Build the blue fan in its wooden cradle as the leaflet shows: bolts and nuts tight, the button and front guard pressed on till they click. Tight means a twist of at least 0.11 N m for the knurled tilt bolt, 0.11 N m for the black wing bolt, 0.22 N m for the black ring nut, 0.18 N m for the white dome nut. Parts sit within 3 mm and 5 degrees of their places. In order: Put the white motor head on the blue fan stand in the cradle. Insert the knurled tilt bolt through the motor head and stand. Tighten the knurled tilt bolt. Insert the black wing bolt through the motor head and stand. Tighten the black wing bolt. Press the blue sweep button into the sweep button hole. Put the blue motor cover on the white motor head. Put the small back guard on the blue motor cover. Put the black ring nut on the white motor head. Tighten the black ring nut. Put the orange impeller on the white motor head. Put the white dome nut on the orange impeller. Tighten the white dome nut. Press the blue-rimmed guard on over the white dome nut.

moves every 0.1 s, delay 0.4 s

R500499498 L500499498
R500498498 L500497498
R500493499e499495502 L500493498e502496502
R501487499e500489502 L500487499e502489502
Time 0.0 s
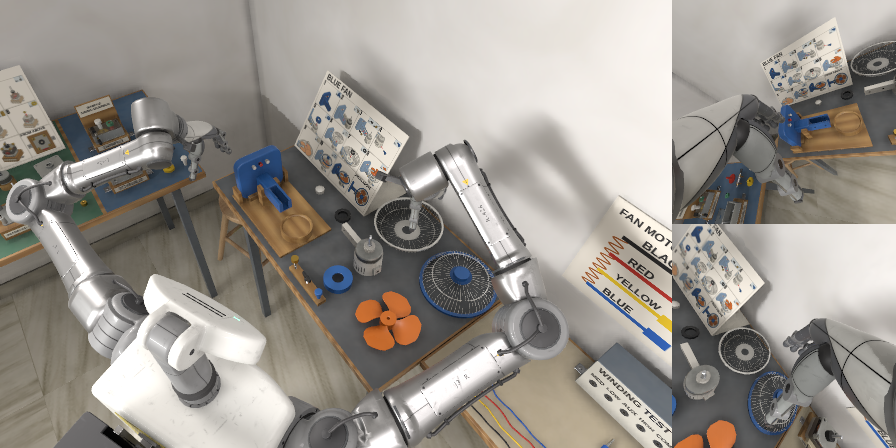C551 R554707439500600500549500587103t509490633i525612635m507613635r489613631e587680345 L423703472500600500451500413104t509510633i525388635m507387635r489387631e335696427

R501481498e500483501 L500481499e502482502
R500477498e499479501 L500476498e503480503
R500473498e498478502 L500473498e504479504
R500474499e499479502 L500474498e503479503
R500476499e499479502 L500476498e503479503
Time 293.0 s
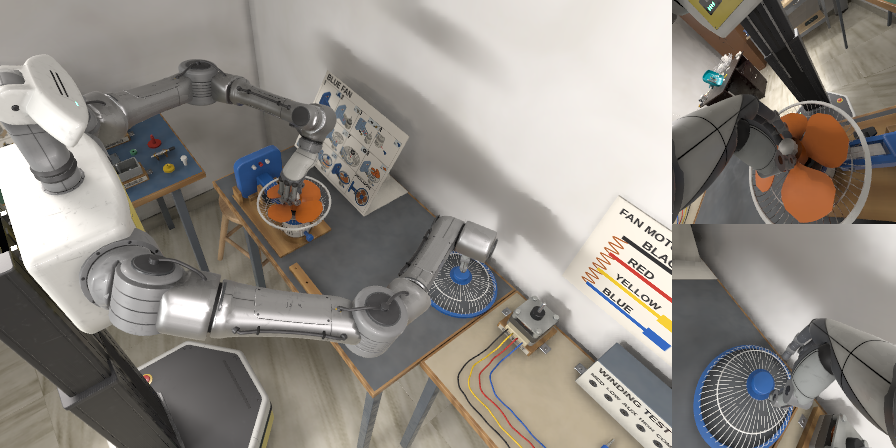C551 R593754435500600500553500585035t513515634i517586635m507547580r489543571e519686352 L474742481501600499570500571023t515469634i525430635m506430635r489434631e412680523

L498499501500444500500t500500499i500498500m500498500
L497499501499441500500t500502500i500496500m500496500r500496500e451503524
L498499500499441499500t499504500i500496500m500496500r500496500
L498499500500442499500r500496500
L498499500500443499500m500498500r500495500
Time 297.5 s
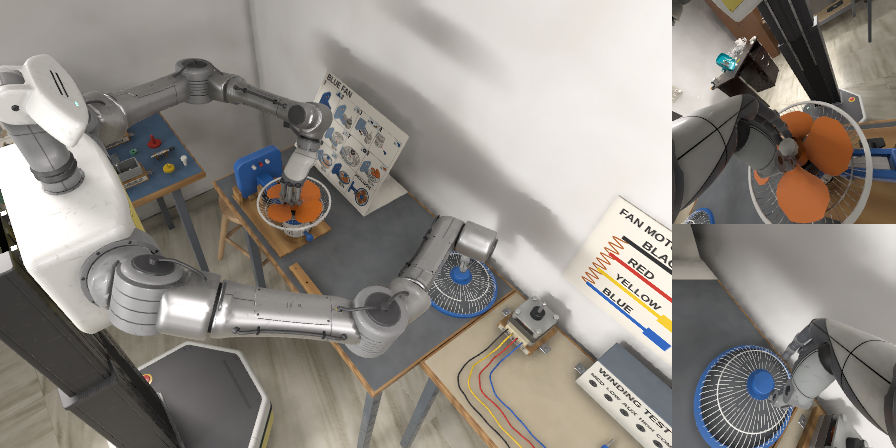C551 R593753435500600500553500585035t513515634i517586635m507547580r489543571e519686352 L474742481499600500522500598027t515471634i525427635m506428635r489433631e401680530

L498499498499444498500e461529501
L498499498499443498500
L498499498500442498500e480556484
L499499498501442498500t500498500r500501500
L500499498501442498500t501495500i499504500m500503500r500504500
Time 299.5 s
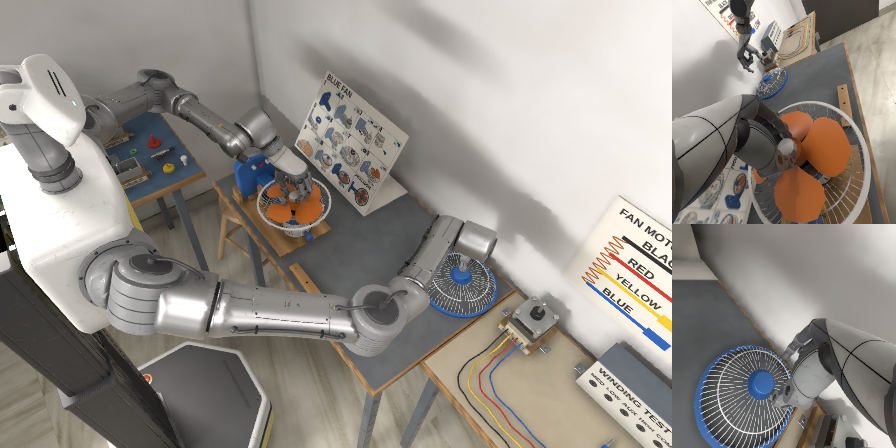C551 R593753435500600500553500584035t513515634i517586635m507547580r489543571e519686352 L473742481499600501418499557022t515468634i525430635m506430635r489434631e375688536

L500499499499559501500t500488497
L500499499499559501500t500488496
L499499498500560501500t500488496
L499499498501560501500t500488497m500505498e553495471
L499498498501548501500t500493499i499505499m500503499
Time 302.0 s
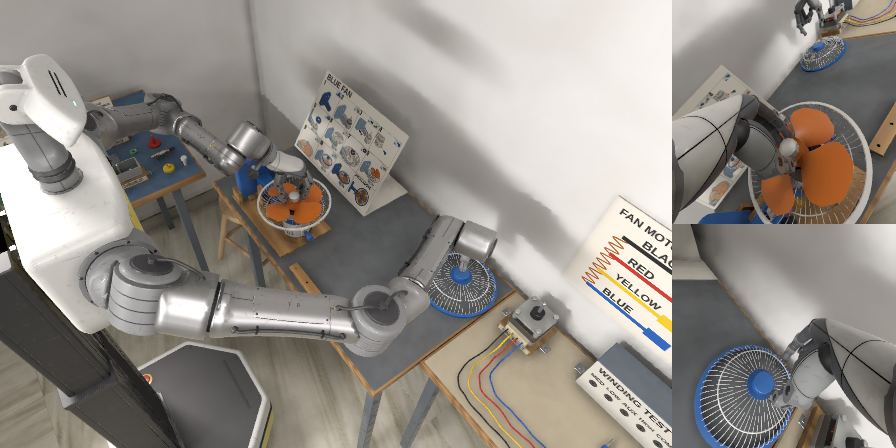C551 R593753435500600500553500585035t513515634i517586635m507547580r489543571e519686352 L473742482500600498407500464027t515471634i525428636m506428635r489427631e378712524

Lt501485496i499507497m500502498
Lt501487497
Lt501487497i499509498m500504499r500501500
Lt501488497
L499499500500508499500t501488497
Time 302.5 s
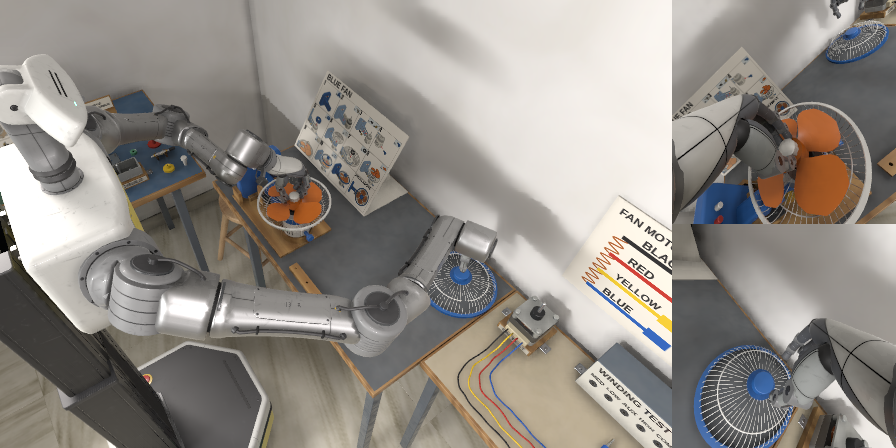C551 R593753435500600500553500585035t513515634i517586635m507547580r489543571e519686352 L473742481500600500410500457023t515469634i525430635m506430635r489434631e381713522

L499499500500530500500t501488497
L499500500500549500500t501487497
L499500501499558500500t501487497
L498500501498559500500t500487497
L499500501498558500500t500487497
L499500501499556500500t500488497
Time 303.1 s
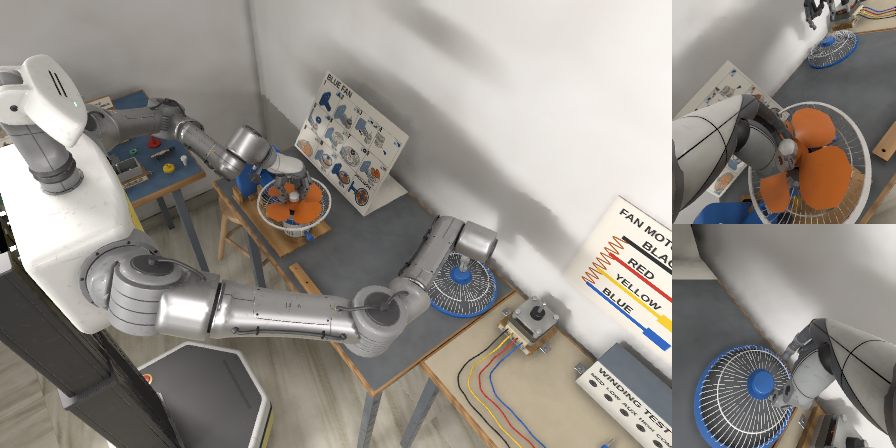C551 R593753435500600500553500585035t513515634i517586635m507547580r489543571e519686352 L473742481500600501400500492023t515469634i525430635m506430635r489435631e375706528

L499500501499555500500t500487497
L499500500499556500500t500487497
L499500499498557501500t500488497
L499500499499559501500t500488497
L499500499500560501500t500488497
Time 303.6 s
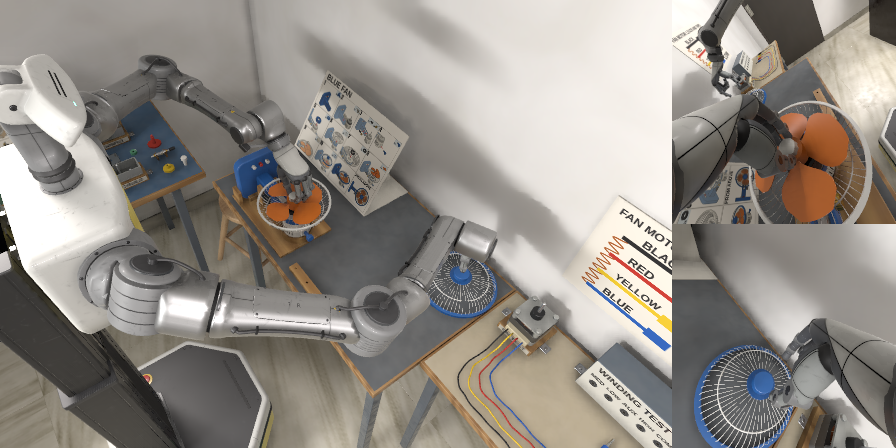C551 R593753435500600500553500584035t513515634i517586635m507547580r489543571e519686352 L473742482500600501441499581023t515469634i525430636m506430635r489435631e380681537

L499500499500559501500t500488497
L499500499500559501500t500488497
L498500499501554501500t500491497i499506498m500503499
L498500499501532501500t500497500i500502500m500501500
L498500500501505501500t500501500i501500500m500499500
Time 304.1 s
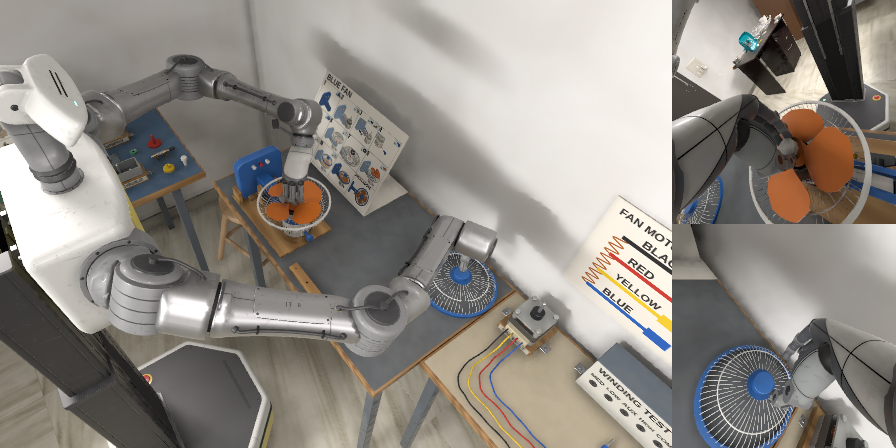C551 R593753435500600500553500585035t513515634i517586635m507547580r489543571e519686352 L474742482501600499539500592023t515469634i525430636m506430635r489435631e404680528

L498500501501478501500m500498500r500499500e490499507
L497500501501459500500t500501500i500499500m500498500r500498500
L498499501500449500500m500498500r500498500
L498499501500447500500t500503500i499496500m500495501r500496500
L498499500500447500500t499504499i499495499m500494500r500492500e456501520
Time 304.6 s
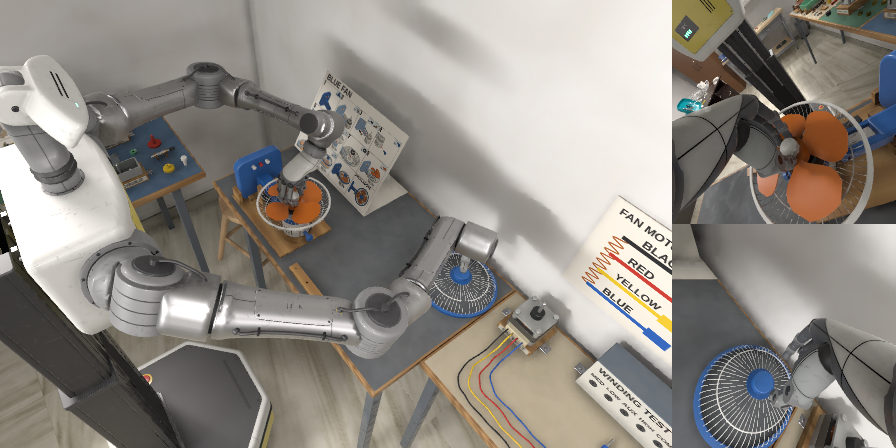C551 R593753435500600500553500585035t513515634i517586635m507547580r489543571e519686352 L474742481499600500568501573025t515471634i526429636m506430635r489435631e413679523

L498499500500448499500t499504500m500494501r500490500
L498499500499448498500i500498500m500495500
L498499500499447498500m500499500
L498499499499448499500
L498499498499448499500t501496500i500502500m500502500r500503500
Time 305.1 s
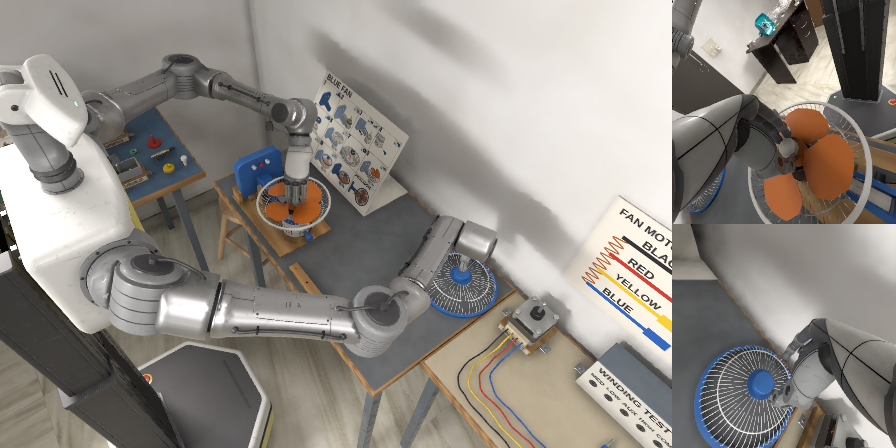C551 R593753435500600500553500585035t513515634i517586635m507547580r489543571e519686352 L473742482498600501484499599035t514475634i524424635m506424635r489426631e391680534

L498499497500448498500t501494500i500505500m500505500r500505500e477538493
L499499497500452498500t501494500i500506500m500508500r500505500
L500498498500468498500t501495500i500506500m500505500r500505500
L500499499500485498500t500500499i500506500m500505500r500505500
L500499499501497499500t500497499i500502499m501500500r500506500
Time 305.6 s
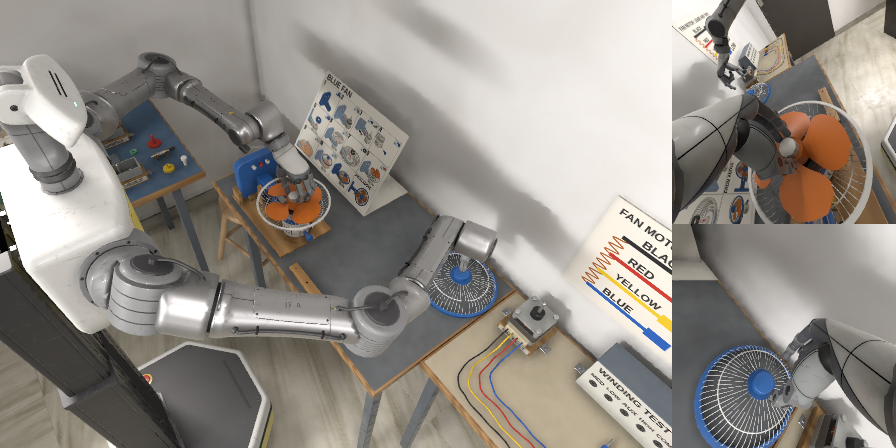C551 R593753435500600500553500585035t513515634i517586635m507547580r489543571e519686352 L473742482498600500411499546032t515473634i525425636m506424635r489425632e374687536

L499500499501502500500t501490497i500503498m500501499
L499499499500503500500t501485497i499505498m500502499
Lt501488497i499504499m500502499
Lt501489497i499505499
Lt501490497i499507498
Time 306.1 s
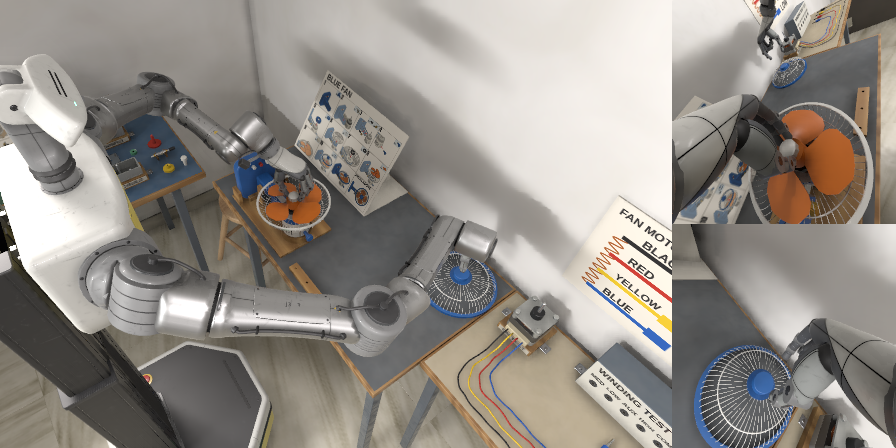C551 R593753435500600500553500585035t513515634i517586635m507547580r489543571e519686352 L473742482500600500402500519025t515471634i525430635m507430635r489433632e373695533

L499499499500504500500t500490498
L499499499500520500500t500491498i499506499
L499499499500537500500t500492498i500505499
L499499500500545500500t500492498
L500499501500547500500t500491498e525464505
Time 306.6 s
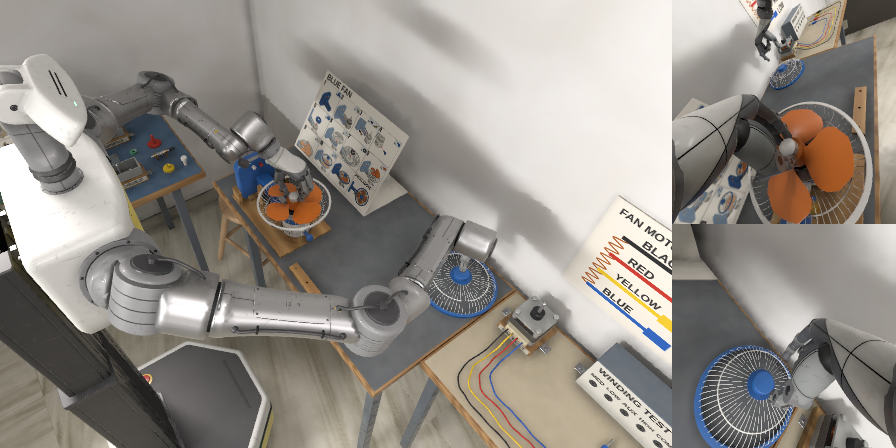C551 R593753435500600500553500585035t513515634i517586635m507547580r489543571e519686352 L473742482500600499403500523023t515469634i525430635m507430635r489434631e373694534

L500499501500547500500t500492498
L499499499499547501500t500492499
L498499498499548501500t500493499
L498499498499548501500t500493498i499507498
L498499499500548501500t500493498
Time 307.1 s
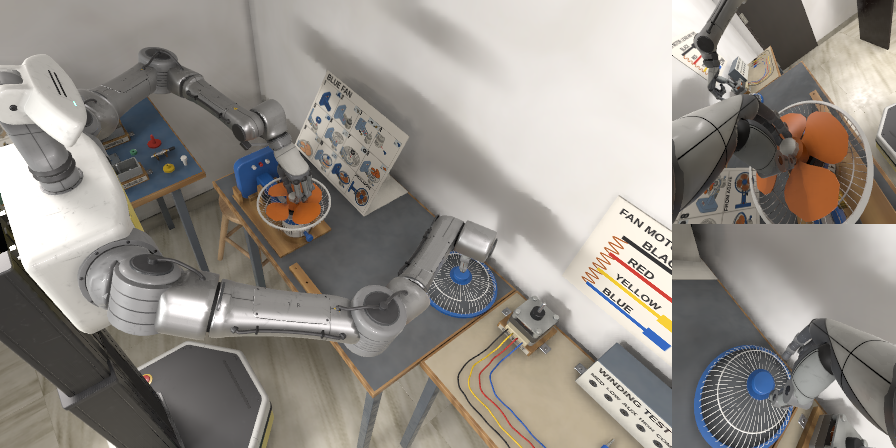C551 R593753435500600500553500585035t513515634i517586635m507547580r489543571e519686352 L474742482501600500444500583023t515469634i525429635m507431635r489434631e382677537

L498499499500543501500t500493498m500501500
L499499499500527501500t500493499
L499499499501511501500t500493499
Lt500493499
Lt500493498
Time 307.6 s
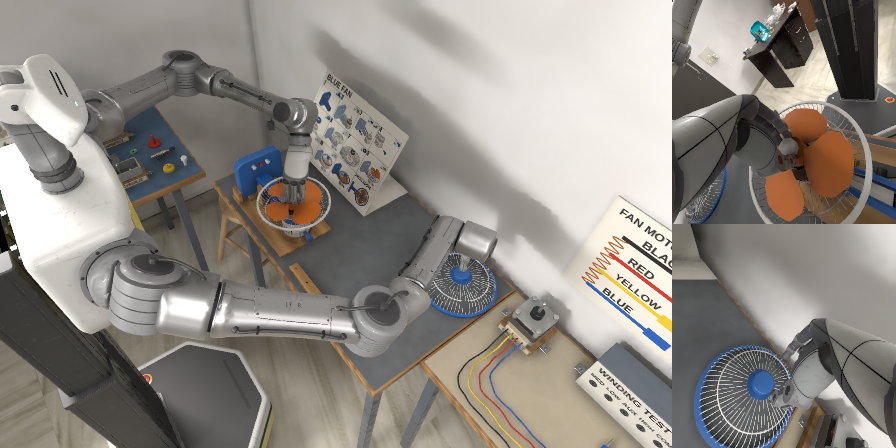C551 R593753435500600500553500585035t513515634i517586635m507547580r489543571e519686352 L474742482501600499522501597023t515469634i525429635m506430635r489434631e400678530

Lt500493498
L498499500t500493498i499505499
Lt500497500i500502500
Lt500500501i501500500m500499500
Lt500501500i500499500r500499500
Lm500499500
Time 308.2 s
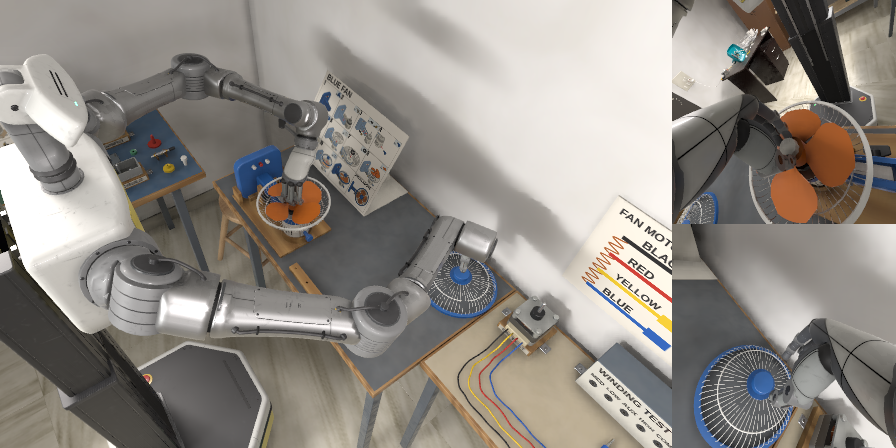C551 R593753435500600500553500585035t513515634i517586635m507547580r489543571e519686352 L474742481500600500531500595024t515470635i525429636m506431635r489434631e403678529

Lt500501500i499499500m500499500r500498500
Lt500501500i500498500m500498500r500498500
Lt499505500i500495500m500494500r500494500
Lr500491500
Li500498500r500492500
Lt500501499
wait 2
L499499500500496500500
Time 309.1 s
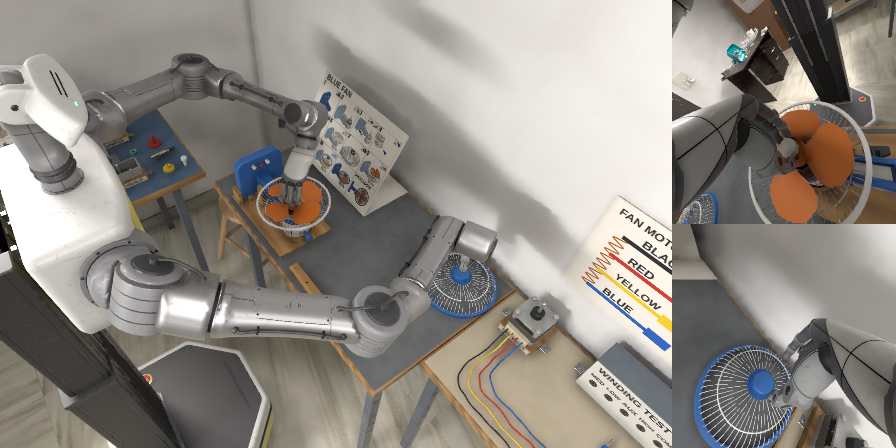C551 R593753435500600500553500585035t513515634i517586635m507547580r489543571e519686352 L474742481500600500532500595036t514475635i525423635m506424635r489426632e403678529

L499499500500491500500r500501500
L498499500500489500500t500497500i500504500m500503500r500504500
L498499500500491500500t501493500i500508500m500507500r500508500
L499499499500495499500t501490501i500510500m500510501r500510500
L499499500500497499500t502490501i500506500m500507501r500506500
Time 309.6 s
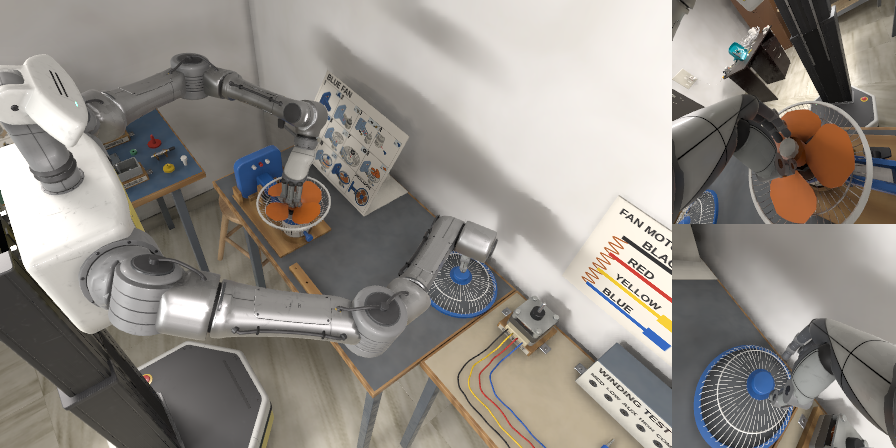C551 R593753435500600500553500585035t513515634i517586635m507547580r489543571e519686352 L474742481499600500526500597036t514476634i525424635m506423635r489423632e402678530

L499499500500500500500t500502500i500500499m500505500r500505500
L499500500499504500500t501492497i499507498m500503498r500504500
L499500500499506500500t502478492i498515495m500507496
L499500500500505500500t503468488i497520494m500508496e507498497
L498499500501511500500t503470489i497520493m500509496e514497494
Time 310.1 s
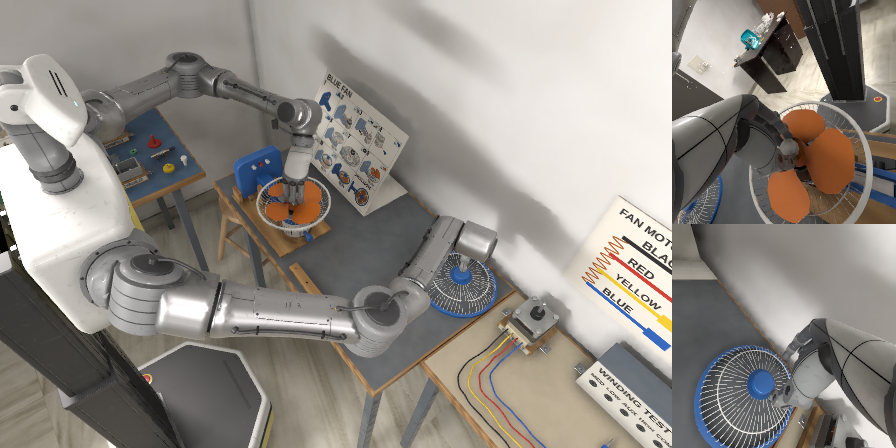C551 R593753435500600500553500585035t513515634i517586635m507547580r489543571e519686352 L473742481500600500517500599024t515470635i525429636m506431637r489433632e400678531

L498499500500520500500t503468488i497521493m500510496r500501500
L499499499500526500500t503467487i498523492
L499499499500527500500t503466486i498524491m500510496
L498499500501528500500t503466486
L498499500501528500500t503466486e525496485
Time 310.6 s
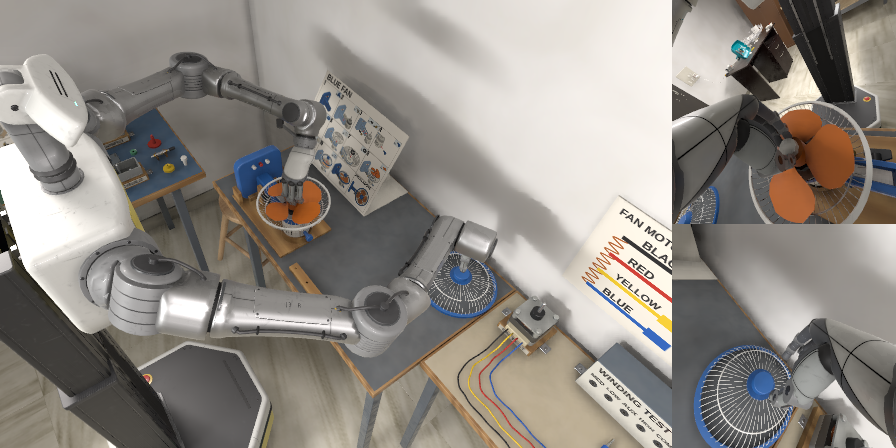C551 R593753435500600500553500585035t513515634i517586635m507547580r489543571e519686352 L473742481500600499535501594021t516468634i524430636m506432635r489437632e404678529

L498499500501521500500t503467486
L498499501501511500500t503466486
Lt503466486
Lt503467486
Lt503469487i497523492m500507497
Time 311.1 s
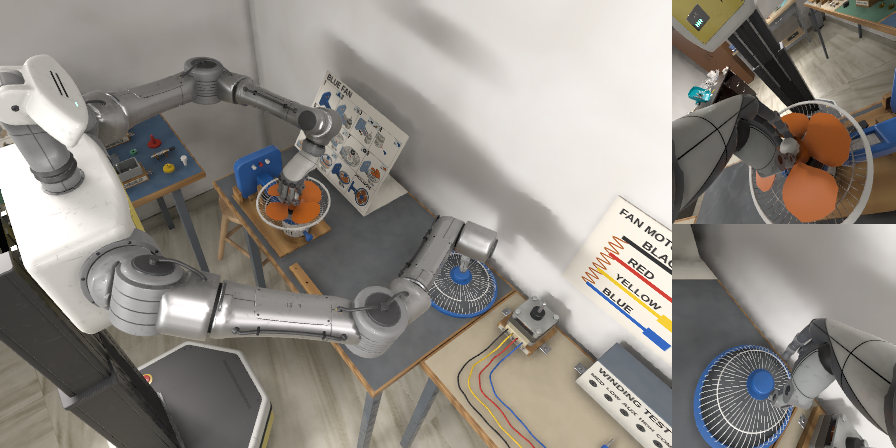C551 R593754435500600500553500585035t513515634i517586635m507547580r489543571e519686352 L474742481499600499573501569020t516468634i526430636m506434635r489437632e415677523

Lt501484496i498511497m500503499
Lt500501500i499500500m500499500
L498498501i500499500r500499500
L498498501500500499500
L498498501500492499500t500499500i501499500m500499500r500498500
L497499501500481499500t500500499i500499500r500498500
L497499501501473499500t499504499i500495499m500495499r500494500
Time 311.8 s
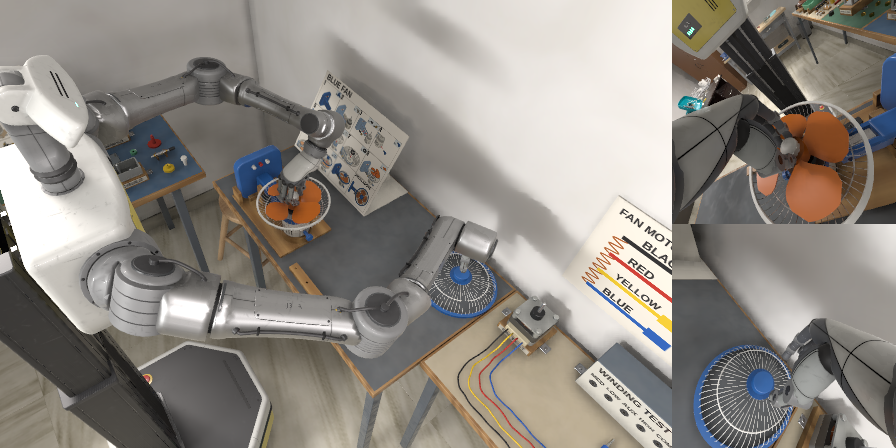C551 R593753435500600500553500585035t513515634i517586635m507547580r489543571e519686352 L474742481499600500575501567024t515470634i525428636m506432635r489437632e415677522

L497500501500470500500t499507499i499493499m500491499r500489500
L498500500500469500500t498510500i499491499m500486499r500489500e476500513
L498500500500468499500t499509500i499492500m500489500r500487500
L499499500500469499500r500490500
L498500500500469499500t500502500i500498500m500499501
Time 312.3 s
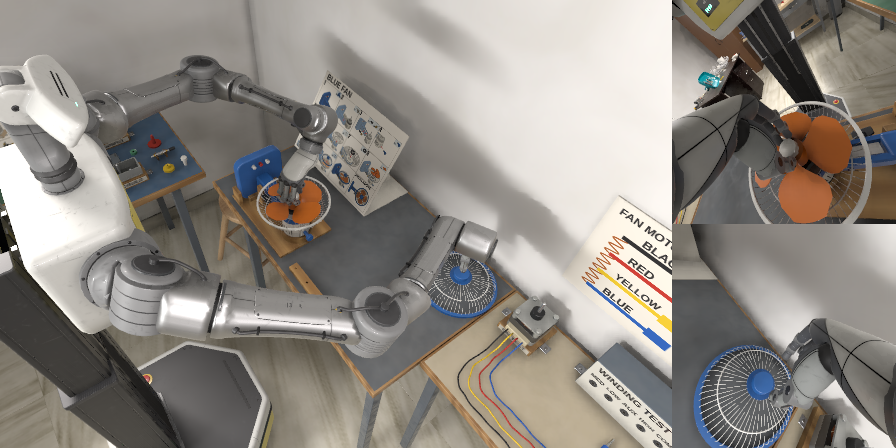C551 R593753435500600500553500585035t513515634i517586635m507547580r489543571e519686352 L473741482499600501549500587033t515474633i526424635m506427635r489430632e408678527

L498501500500471499500
L498502500499474499500
L499503500499482499500
L499506499499491499500t500499500r500501500
L499506499t501496501i500503500m500504500r500504500
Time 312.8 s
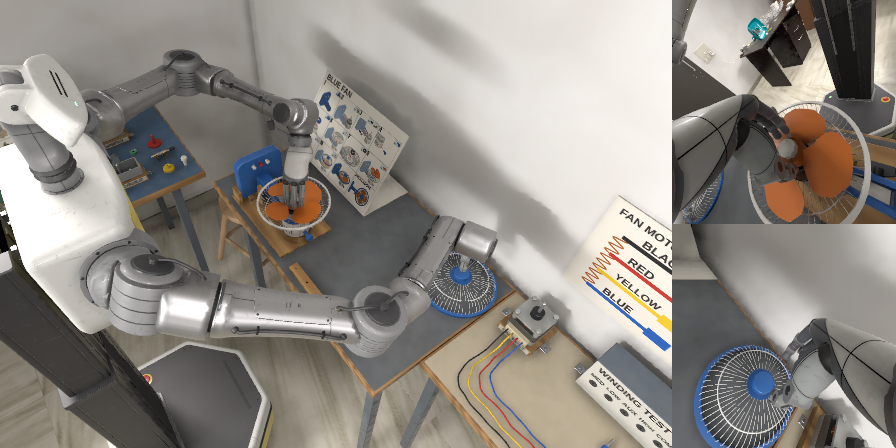C551 R593753435500600500553500585035t513515634i517586635m507547580r489543571e519686352 L473742482499600502498498600050t513483634i525416635m506416635r489416632e395677533

Lt501493501i500507500m500507500r500506500
L499500500t502490500i500510500m500505500
Lt501495500i500505500m500506500r500506500
Lt500501499i500501500m500506499r500506500
Li500499500
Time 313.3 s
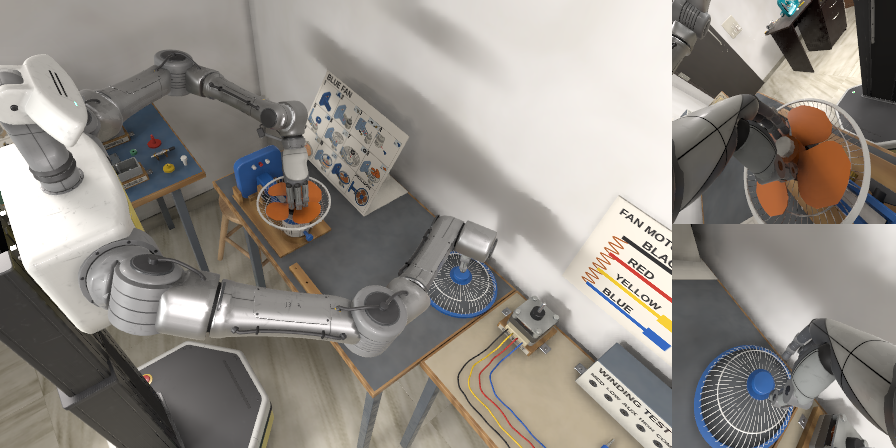C551 R593753435500600500553500585035t513515634i517586635m507547580r489543571e519686352 L473744482500600501482499598044t514479634i525419635m506419636r489418632e390679534

Lt501494499i500503499m500501499r500506500
Lt501488498i500505499
Lt502483497i499508498m500502499
Lt501485497i499507499m500503499
L498501501501498501500t501486498r500506499
L499501500501495501500t501486498e499497501
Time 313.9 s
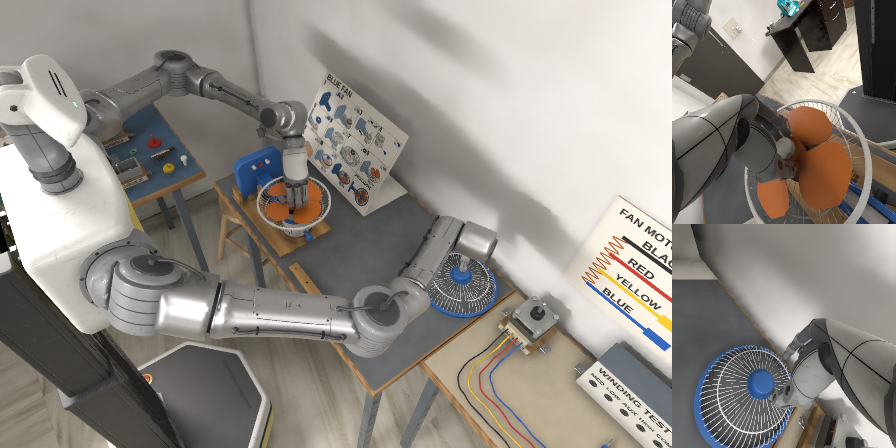C551 R593753435500600500553500585035t513515634i517586635m507547580r489543571e519686352 L473744481501600500482500598039t514478634i525424635m507423635r489422632e390679534

L499501500501493501500t501486498
L498501501500492501500t501486497r499506499
L498502501500494500500t501486497
L499502501t501486497
Lt501487497m500504499
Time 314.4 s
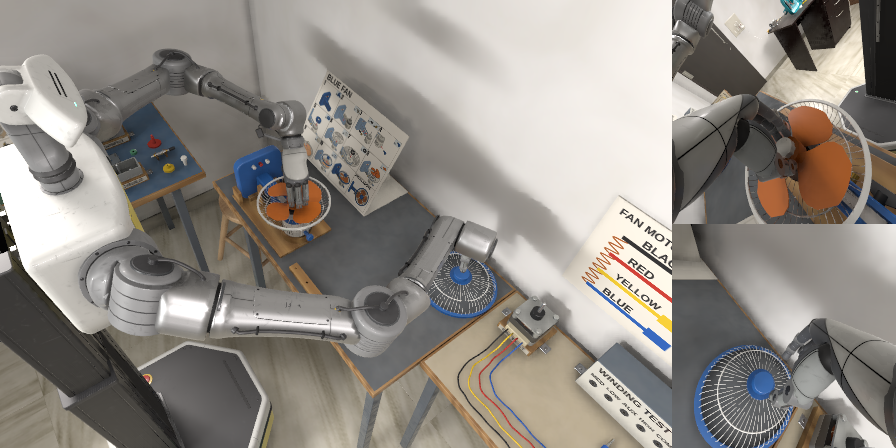C551 R593753435500600500553500585035t513515634i517586635m507547580r489543571e519686352 L473744482501600501477499597037t514477634i525424635m507423635r489422632e389678535

Lt501487497
Lt501487497
Lt501487497
Lt501487497
L499501501500497501500t501487497
L499501501500495501500t501487498
L499501501501494501500t501487498
L499501501501493501500t501487498r500505499
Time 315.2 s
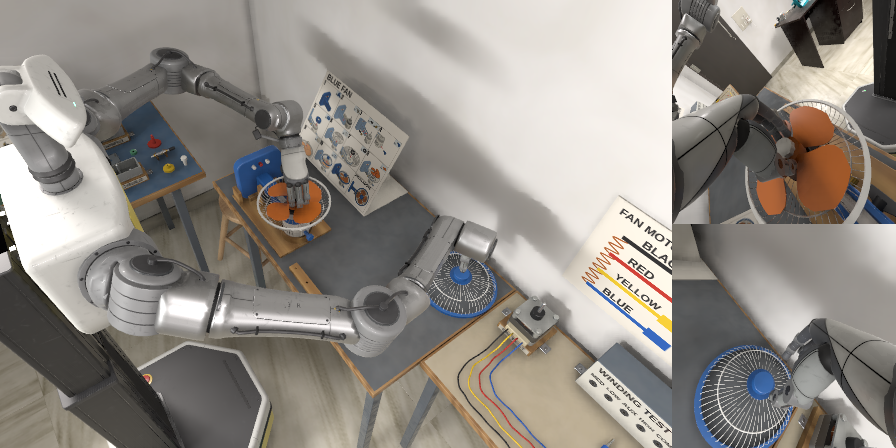C551 R593753435500600500553500585035t513515634i517586635m507547580r489543571e519686352 L473744482501600500473500596037t514476634i525424635m507422635r489423632e388678535

L499501501500494501500t501487497
Lt501487497
Lt500488498
Lt500489498i499507498
Lt500489498
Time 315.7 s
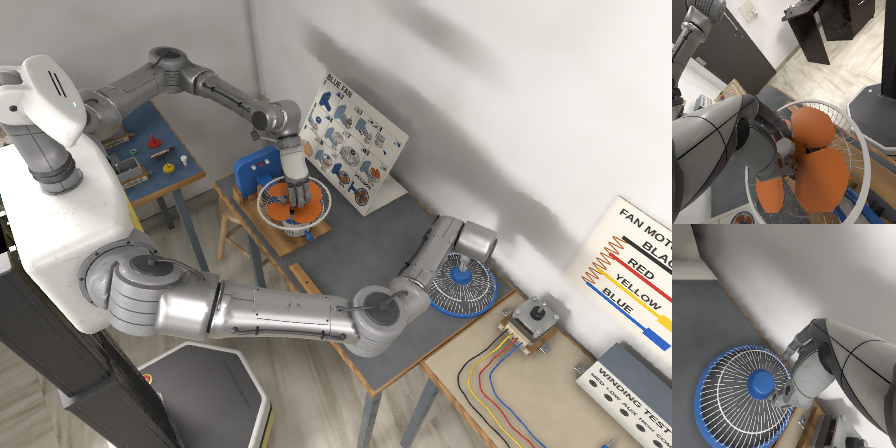C551 R593753435500600500553500585035t513515634i517586635m507547580r489543571e519686352 L473744482500600501465500594036t514475634i525424635m507422635r489427631e386678536

Lt500489498
Lt500489498
Lt500495499i499503499m500502499
L499501500t500501500i500500501m500500501
L499500500i500499500m500499500r500499500
Lt500501500
L499493500t500501500i500499500m500499500r500498500
L499482500t500502500i500499500m500498500r500498500
L499477500t499505500i500494500m500495500r500494500
L499480499t499506500i499494500r500490500
L499487499i499495500m499497500r500490500
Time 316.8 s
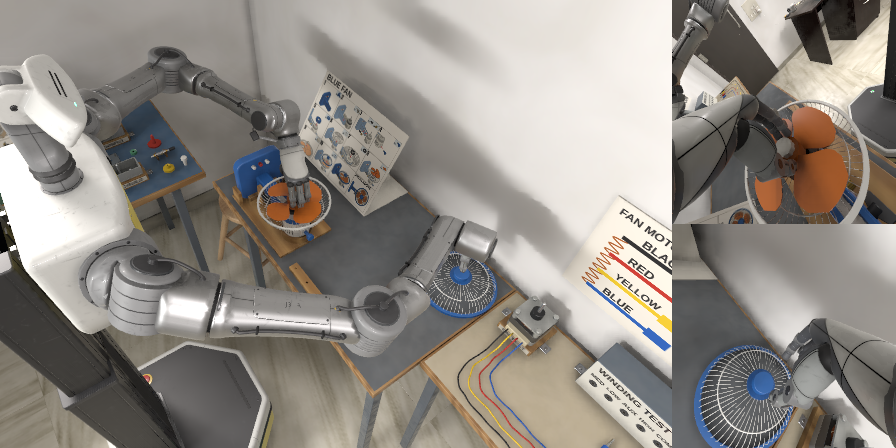C551 R593753435500600500553500585035t513515634i517586635m507547580r489543571e519686352 L473744482500600500464500593039t514477634i526422635m507420635r489427631e386677536

hold
hold
hold
hold
hold
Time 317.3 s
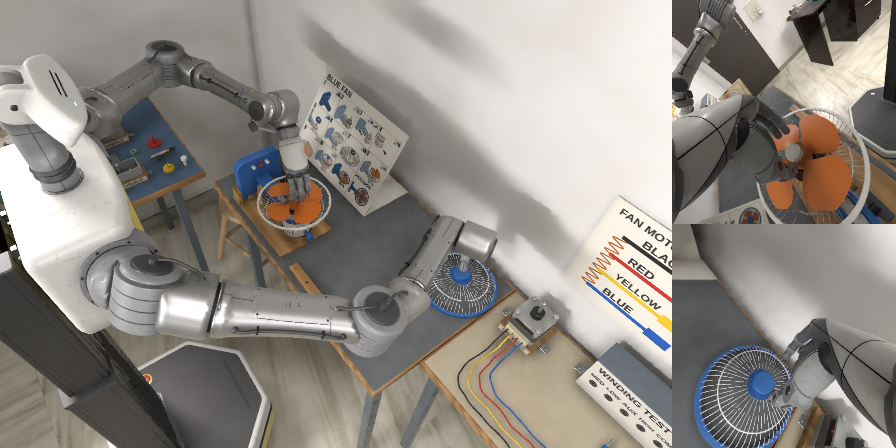C551 R593753435500600500553500585035t513515634i517586635m507547580r489543571e519686352 L473735482500600501464499593051t513483634i525416636m507415635r489416631e386673537

hold
hold
L499500499
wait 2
R498500500 L497499500
R498507500 L491496506500499500500t499503500i500496500m500497500r500496500
R498515499 L484492514500497500500t499504500m500496500e482491506
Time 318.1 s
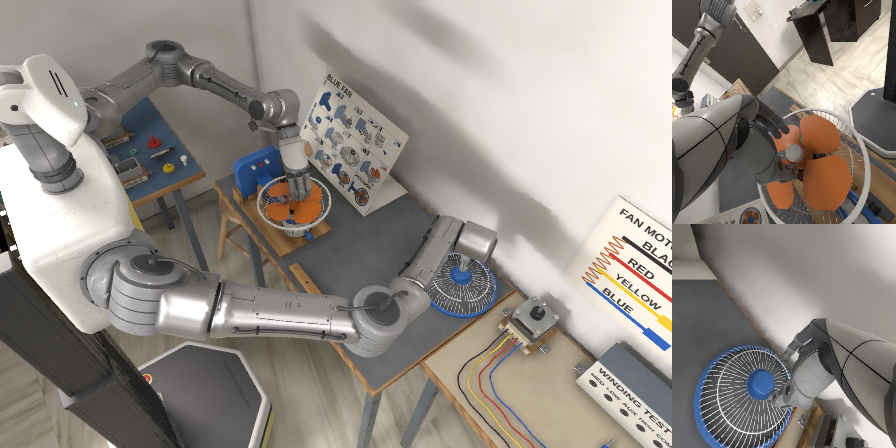C551 R593753435500600500553500585035t513515634i517586635m507547580r489543571e519686352 L473735482500600501464499593052t513483634i525416635m507415635r489415631e386673537

R498522499 L474488524500493500500i500496500e468485509
R499525500 L465484531500489500500e454481510
R498526501 L458482536500486500500e445477508
R498524500499500499500 L456481539500484500500
R498518499 L455481540500486500500
R498512499i500498500 L455480540500488501500
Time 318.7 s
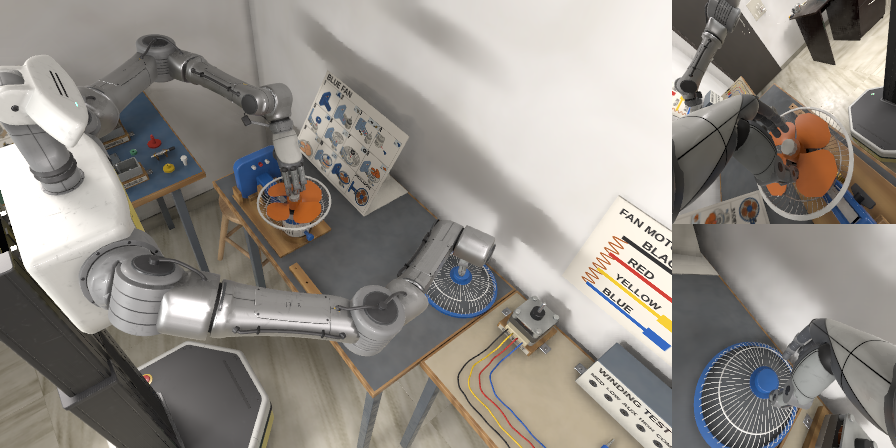C551 R593761435500600500553500585035t513515634i517586635m507547580r489543571e517690356 L465732489500600501457499590059t512487634i525412636m507411635r489411631e372668540

R499505499t501504500i500495500 L456480539500489501500
R499501499t501507500i499492500 L456480539500487501500
Rt502510500i500489500 L456480540500485501500
Rt502509500i500488500 L457481539500485500500
Rt500501500i500494500 L463483534500487500500
